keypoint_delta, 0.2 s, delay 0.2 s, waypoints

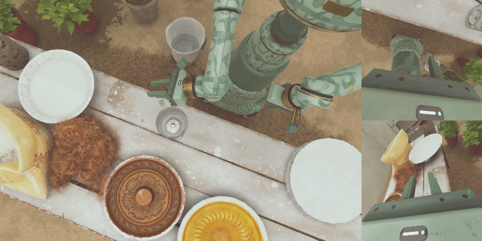R -95 659 179, -92 39 6, 21 34 92, 32. L 286 682 130, -18 98 4, -93 -19 32, 36. Camera 890, 0 99 11, 100 0 0

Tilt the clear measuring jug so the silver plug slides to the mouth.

R571565550528490411478465415 L500500500501500501501500501
